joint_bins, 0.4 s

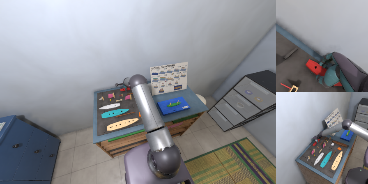R joints -4 71 -1 58 -8 13 12, 795 55 29, 2 0 -100, 100 -1 2, 30, tips 16 25 124, 24 70 125, 6 70 125, -10 40 63, -21 40 56. Torso joints 726. Base. Head -16 47. Camera 37 132 812, 64 -19 -74, -27 -96 0

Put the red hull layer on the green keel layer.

146 96 139 171 126 117 114 41 127 124 130 128 130 129 129 130 129 128 128 126 128 129 126 128 128 128 128 128 128
